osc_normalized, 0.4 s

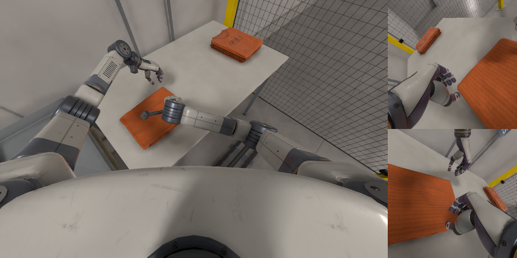R 484 111 925, 12 3 -99, 97 20 12, 27, tips 15 26 125, 21 68 125, 4 68 126, -13 68 122, -28 70 109. L 690 215 934, 0 0 -100, -49 87 0, 27, tips 15 -26 124, 21 -68 125, 4 -67 126, -12 -68 121, -28 -70 109. Base. Head 0 63. Camera 113 0 1468, 45 0 -89, 0 -100 0

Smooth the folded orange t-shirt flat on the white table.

[0.110, -0.128, -0.071, -0.001, 0.046, -0.366, 0.45, 0.000, 0.000, 0.000, 0.000, 0.000, 0.000, 0.000, 0.000, 0.000, 0.000, 0.000, 0.000, 0.000, 0.000, 0.000, 0.032, -0.042, -0.087, -0.011, -0.010, 0.067, 0.44, 0.000, 0.000, 0.000, 0.000, 0.000, 0.000, 0.000, 0.000, 0.000, 0.000, 0.000, 0.000, 0.000, 0.000, 0.000, 0.000, 0.000, 0.000, 0.000, 0.000]
